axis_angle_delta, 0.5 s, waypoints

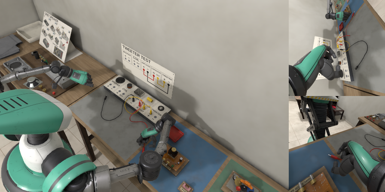R 471 -173 836, -29 -20 -94, -57 82 0, 16, tips 17 25 106, 17 68 108, 7 44 74, -10 41 66, -21 39 60. L 454 302 1021, 50 10 -86, -34 93 -9, 16, tips 17 -25 107, 17 -69 107, 6 -43 74, -10 -40 66, -21 -39 59. Base. Camera 6 -599 1940, 49 47 -73, 70 -72 1

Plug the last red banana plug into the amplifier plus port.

right position: -0.9 1.4 -4.0; rotation: 0.08 -0.16 0.98 0.4; gripper: 1.6; thumb: 0.0 0.0 0.0; index: 0.0 0.0 0.0; middle: 0.0 0.0 0.0; ring: 0.0 0.0 0.0; little: 0.0 0.0 0.0
left position: 0.0 0.0 0.0; gripper: 1.6; thumb: 0.0 0.1 0.0; index: 0.0 0.0 0.0; middle: 0.0 0.0 -0.1; ring: 0.0 0.0 0.0; little: 0.0 0.0 -0.1
base: 0.0 0.0 0.0
